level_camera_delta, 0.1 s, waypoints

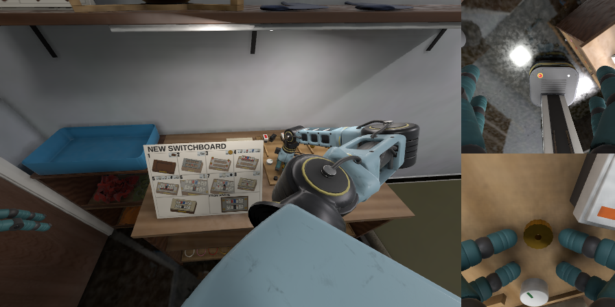R 258 624 505, -4 100 2, -36 0 -93, 33, tips 19 -25 109, 19 25 109, -19 25 109, -19 -25 110. L -466 355 77, 0 100 0, 58 0 81, 112, tips 19 66 131, 19 -66 131, -19 -66 131, -19 66 131. Base. Head -54 46. Camera 626, 0 72 70, 100 0 0

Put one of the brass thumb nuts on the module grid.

R500502500500500500489t500511500i500489500m500489499r500511499 L500501501500500500500 B500500500 E501500
